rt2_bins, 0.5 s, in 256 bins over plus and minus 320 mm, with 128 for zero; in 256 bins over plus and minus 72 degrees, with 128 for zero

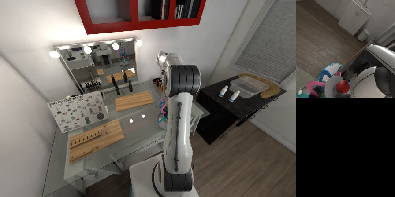R 487 -236 339, 1 -1 -100, -99 -10 -1, 21, tips 21 37 177, 22 96 178, 9 62 97, -14 58 86, -31 55 78. Base. Camera 19 127 872, 68 -25 -69, -34 -94 0

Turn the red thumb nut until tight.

0 128 128 128 128 129 205 203 128 127 128 128 129 128 128 128 130 128 128 130 128 128 129 128 128 128
